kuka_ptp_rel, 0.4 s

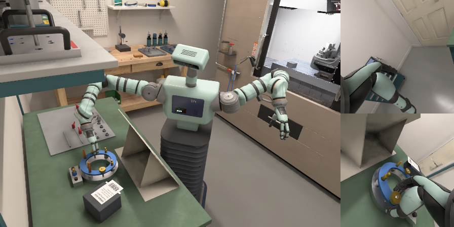R joints 21 101 -26 101 138 -51 -32, 446 -430 75, 0 0 -100, 73 69 0, 40, tips 13 13 104, 20 66 106, 6 66 105. L joints 77 140 -51 128 127 -80 67, 329 448 304, 0 0 -100, -91 -42 0, 81, tips 13 10 103, 18 -89 104, 3 -90 105. Torso joints 227. Base. Camera 1303 157 882, -85 -18 -50, -24 97 5

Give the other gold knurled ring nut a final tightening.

R: PTP_REL {A1 5.62, A2 -7.95, A3 1.16, A4 -8.50, A5 7.84, A6 -21.07, A7 -11.65}
R: GRIP(40.4)
L: PTP_REL {A1 -0.03, A2 -0.06, A3 0.01, A4 -0.04, A5 -0.03, A6 -0.01, A7 0.02}
